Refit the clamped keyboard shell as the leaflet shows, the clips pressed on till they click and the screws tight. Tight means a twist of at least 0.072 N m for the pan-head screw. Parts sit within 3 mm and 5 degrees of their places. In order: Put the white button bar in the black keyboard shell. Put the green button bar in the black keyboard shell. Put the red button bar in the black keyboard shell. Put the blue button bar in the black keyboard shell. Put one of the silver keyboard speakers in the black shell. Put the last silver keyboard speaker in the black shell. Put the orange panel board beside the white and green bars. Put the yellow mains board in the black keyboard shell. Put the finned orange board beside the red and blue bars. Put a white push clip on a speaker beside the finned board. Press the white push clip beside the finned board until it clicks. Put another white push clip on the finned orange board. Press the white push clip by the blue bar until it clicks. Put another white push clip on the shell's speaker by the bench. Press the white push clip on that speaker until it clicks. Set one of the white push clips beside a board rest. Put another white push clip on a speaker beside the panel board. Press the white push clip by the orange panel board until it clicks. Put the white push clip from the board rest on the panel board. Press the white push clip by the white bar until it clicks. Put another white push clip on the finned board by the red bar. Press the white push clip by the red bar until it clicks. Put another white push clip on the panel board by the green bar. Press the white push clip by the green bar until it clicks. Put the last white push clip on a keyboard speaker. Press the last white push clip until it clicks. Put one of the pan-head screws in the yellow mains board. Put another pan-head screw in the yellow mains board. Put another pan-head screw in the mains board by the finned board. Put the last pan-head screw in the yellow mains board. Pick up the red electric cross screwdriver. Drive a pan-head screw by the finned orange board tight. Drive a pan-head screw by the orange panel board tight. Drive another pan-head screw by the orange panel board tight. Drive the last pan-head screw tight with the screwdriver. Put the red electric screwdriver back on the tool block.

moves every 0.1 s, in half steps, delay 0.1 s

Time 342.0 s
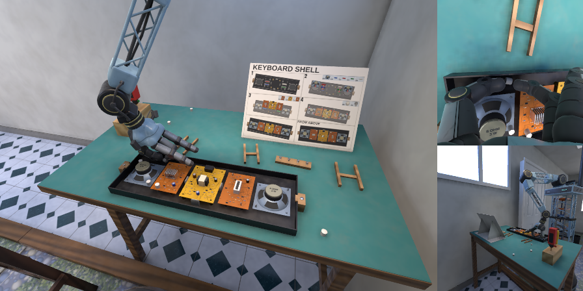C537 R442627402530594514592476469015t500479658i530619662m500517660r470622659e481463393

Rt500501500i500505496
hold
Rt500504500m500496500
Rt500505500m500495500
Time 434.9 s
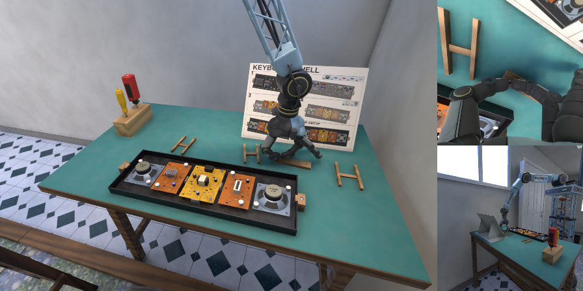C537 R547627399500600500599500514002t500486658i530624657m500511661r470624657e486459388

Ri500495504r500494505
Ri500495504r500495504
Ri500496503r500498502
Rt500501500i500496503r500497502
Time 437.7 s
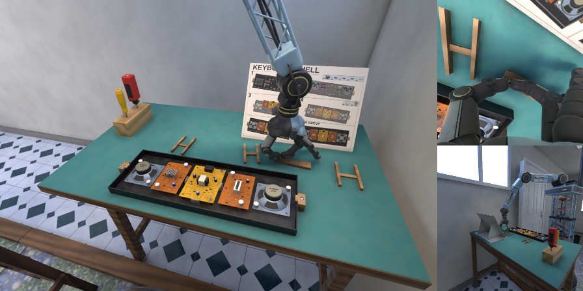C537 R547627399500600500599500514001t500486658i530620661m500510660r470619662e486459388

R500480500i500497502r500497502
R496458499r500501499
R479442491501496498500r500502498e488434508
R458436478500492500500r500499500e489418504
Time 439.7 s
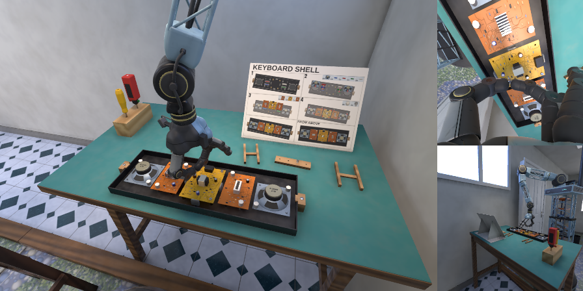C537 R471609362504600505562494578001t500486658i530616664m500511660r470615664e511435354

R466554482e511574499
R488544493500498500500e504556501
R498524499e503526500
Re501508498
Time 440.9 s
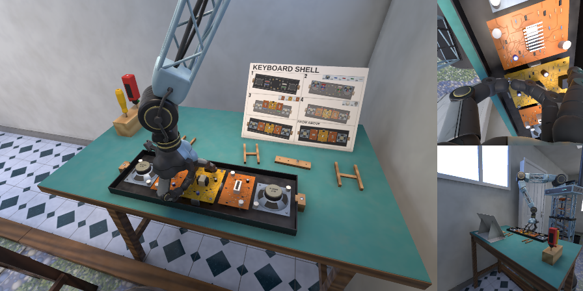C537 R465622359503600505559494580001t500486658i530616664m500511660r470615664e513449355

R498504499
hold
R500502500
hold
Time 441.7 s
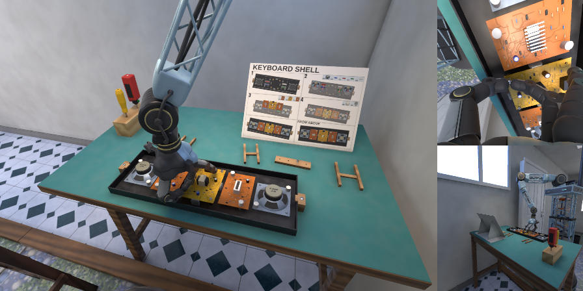C537 R465623359503600505559494580001t500486658i530616664m500511661r470615664e513449355

hold
Rt500498500m500502500
Rt500496500i500504497m500505500r500504497
Rt500496500i500506495m500505500r500507495
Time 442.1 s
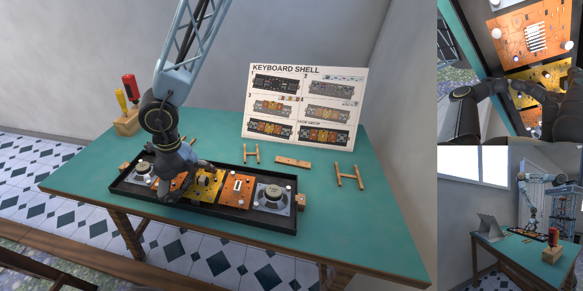C537 R465623359503600505559494580005t500484658i530616664m500513661r470616664e513449355

Ri500507495r500507495
R500498500i500505496r500505496
R502480501i500503497r500503498
R507458504500502500500e497454497
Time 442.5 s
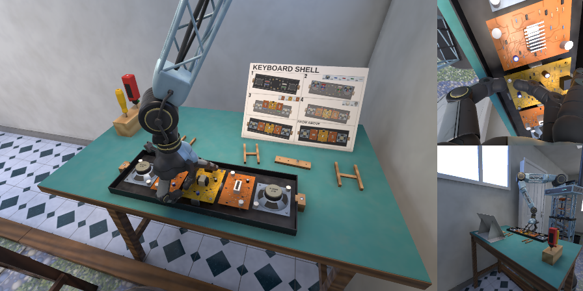C537 R465621359503600505559494580011t500481658i530623658m500516661r470623658e513448355

R532446511500504500500e495430493
R562446520500508500500i500501499e492420491
R582454529500514500500e488418495
R594466534500522500500e486434498
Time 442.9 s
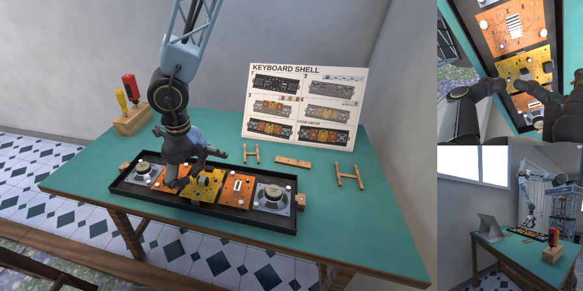C537 R477610363504600505564494576012t500481658i530624657m500516661r470624657e512432353

R600476536500526500500e485450503
R603484536500526500500e484462510
R604490537501526498500e481474520
R604494537500528497500e477484531
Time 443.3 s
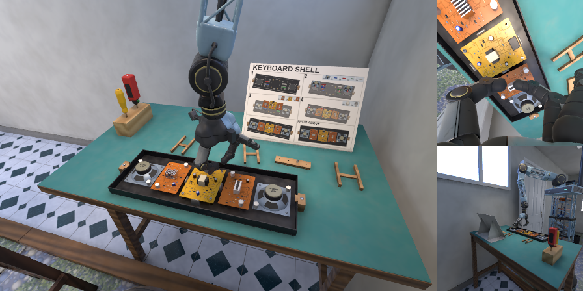C537 R499606371505600505578494562012t500481658i530624657m500516661r470624657e508423355

R604498537500528497500e473494542
R601502537501528498500
R603504536501528498500
R604506537500528497500
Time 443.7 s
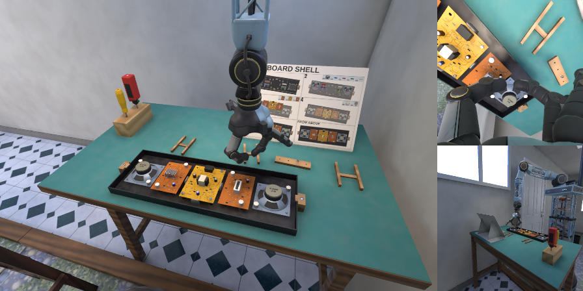C537 R522607379506600504590493544012t500481658i530624657m500516661r470624657e501423366

R603508539500526497500
R600512539500526497500
R600520536501526496500
R598530535501524496500
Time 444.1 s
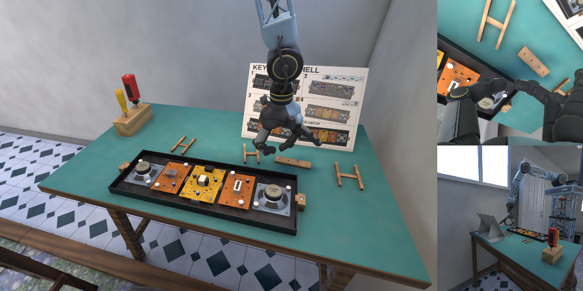C537 R544610388507600502597493524012t500481658i530624657m500516661r470624657e491435381

R589544530500518497500
R572556526500512497500
R544556516
R519548505
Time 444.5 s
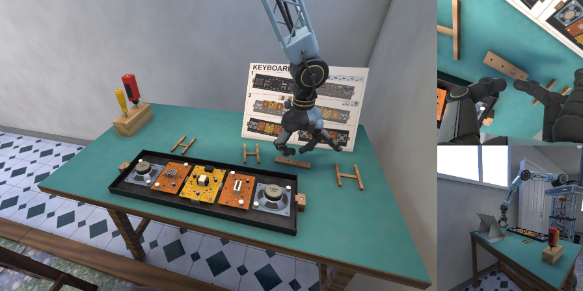C537 R560620394507600501599493514012t500481658i530624657m500516661r470624657e490455385

R507528498
hold
R500500500501502498500
hold
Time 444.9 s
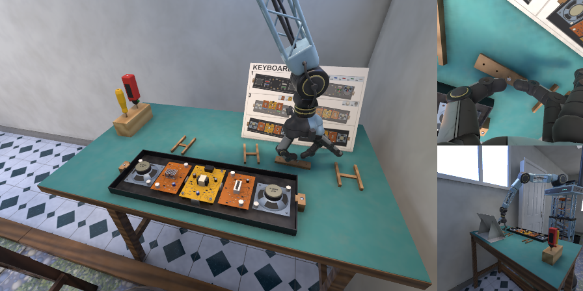C537 R561624394508600501599491514012t500481658i530624657m500516661r470624657e491459385

hold
R498508499
R498518499t500502500m500498499
R500516500t500505500m500494499
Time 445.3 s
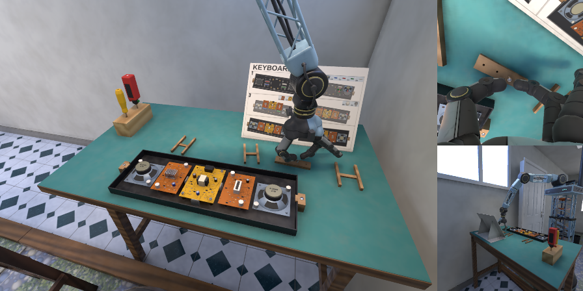C537 R560626394509600501599491514011t500481658i530624657m500516660r470624657e491460384

hold
Rt500504500m500495500
R498500499t500504500m500495500
Rt500504500m500496500
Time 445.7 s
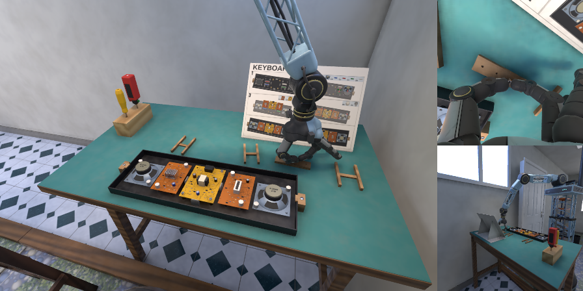C537 R560626394509600502599491514001t500486658i530624657m500511660r470624657e491461384

Rt500500499i500499502m500498498r500499501
Ri500497503m500498498r500497502
Ri500495504r500496503
Ri500494505r500496503
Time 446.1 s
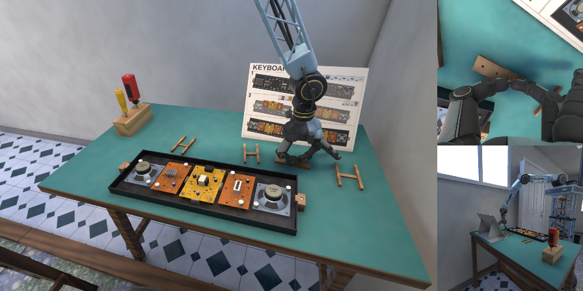C537 R560627394509600502599491514001t500485658i530621660m500510660r470621660e491461384

Ri500495504r500495504
R500496500
R498478499
R494456498e490458512
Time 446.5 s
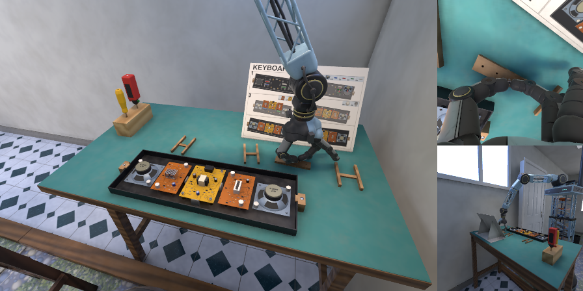C537 R560625394509600501599491514001t500485658i530617663m500510660r470617663e491459384

R473440498500498500500
R446436497498494499500
R421444495498492499500i500499501r500499501
R404456493500490500500
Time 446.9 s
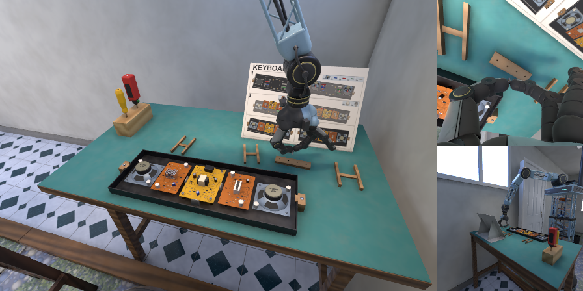C537 R550612393510599502598490517001t500485658i530617664m500510660r470616664e488441386

R394470493499486502500
R393480492499486502500
R389486493499486502500
R390488492500486500500
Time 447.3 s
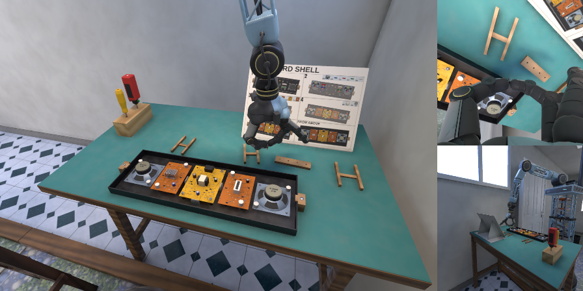C537 R526607391510599503596489528001t500485658i530616664m500510660r470616664e489426381

R390492492502486501500
R390496492500484503500
R390500495499484502500
R387506495499486502500
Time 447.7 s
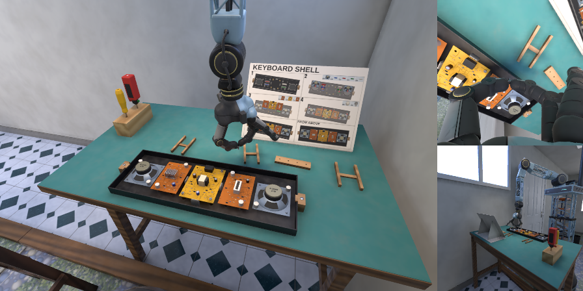C537 R502605390510599504592489539001t500485658i530616664m500510660r470616664e496421372

R389516493500488500500
R396526491502488501500e520542491
R409540494500490503500e518558497
R424552497e516568503
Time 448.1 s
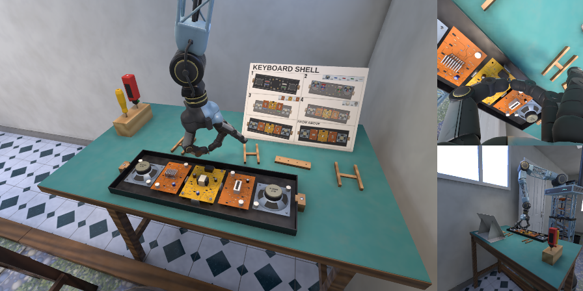C537 R479611388510599505588489547001t500485658i530616664m500510660r470616664e499430371

R454554499500498500500e511566506
R483546499e506554505
R497526497
R501508498
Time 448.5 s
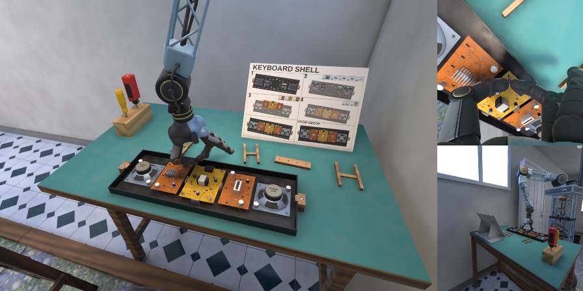C537 R473620388510599505587489548001t500485658i530616664m500510660r470616664e501441372

hold
hold
R498504499
R497508500
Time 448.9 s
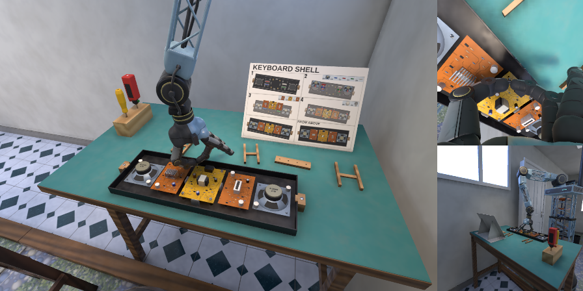C537 R473620388510599505587489548001t500485658i530616664m500510660r470616664e501442372

R497508500
R500508500
R500506500
R500504500
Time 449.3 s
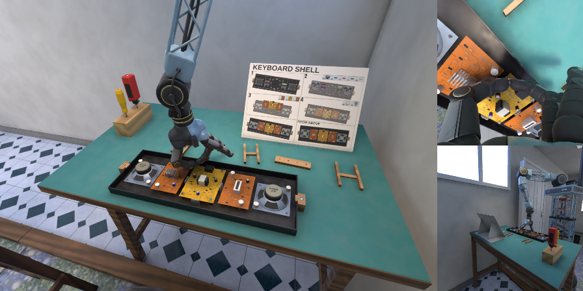C537 R473622388510599505587489547002t500485657i530616664m500510660r470616664e501443372

hold
hold
R501494498
R501488498
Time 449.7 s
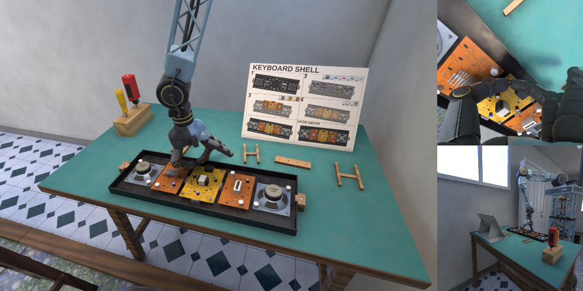C537 R473622388510599505587489547002t500485657i530616664m500510660r470616664e501443372

R500490500
hold
hold
hold
R500502500
